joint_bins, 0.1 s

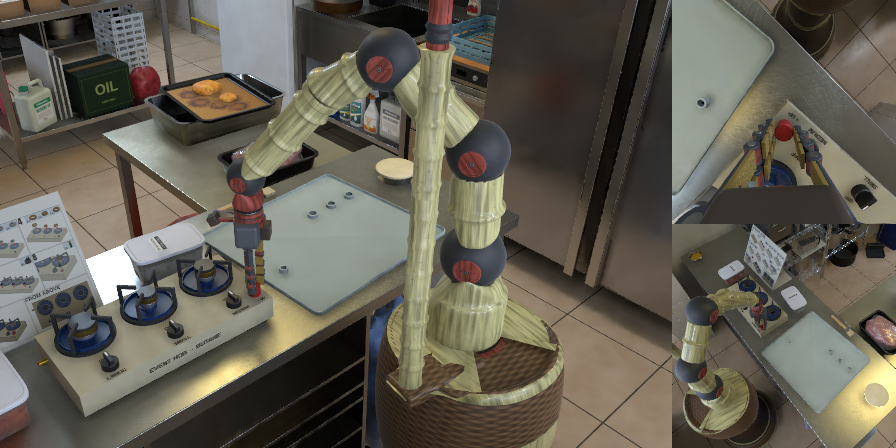R joints -36 4 35 101 0 40 164, 427 293 986, 0 0 -100, -80 61 0, 28. Torso joints 254. Camera -733 832 1960, 70 -46 -54, -55 -84 1

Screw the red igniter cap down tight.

128 128 128 128 128 128 128 78 128
